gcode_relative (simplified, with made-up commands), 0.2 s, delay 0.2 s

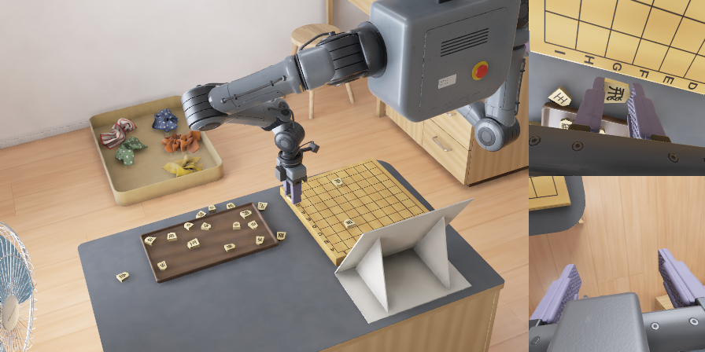R 376 -168 193, 25 21 -95, 97 -3 25, 94. L 246 280 76, 0 0 -100, -100 -2 0, 30. Base. Camera -1150 994 1305, 74 -33 -59, -45 -89 -7

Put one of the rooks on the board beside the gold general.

T2 G91 G1 X6.5 Y-55.0 Z0.0 A0.0 B0.0 C-0.9 S23.9
